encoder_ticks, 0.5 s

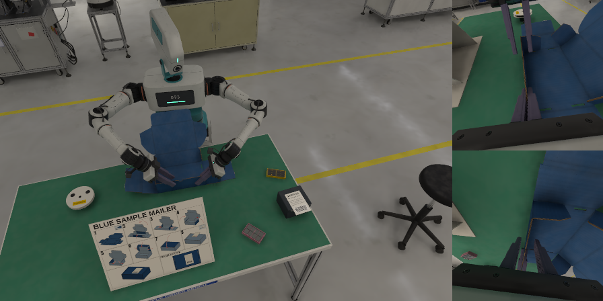R joints 104 25 -109 66 -42 67 114, 565 -44 79, -6 57 -82, -100 -10 0, 35. L joints 91 41 -98 81 -51 55 -60, 555 80 36, 6 -69 -72, -100 -9 0, 3. Torso joints 255. Base. Camera 1448 127 1182, -69 8 -72, 12 99 -1
3226,2337,808,2797,1575,2811,3341,35,3079,2518,937,2964,1466,2677,1369,3,255,0,0,2048

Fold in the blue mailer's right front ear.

3172,2289,800,2783,1559,2750,3343,14,3078,2518,937,2965,1465,2675,1368,0,254,0,0,2048
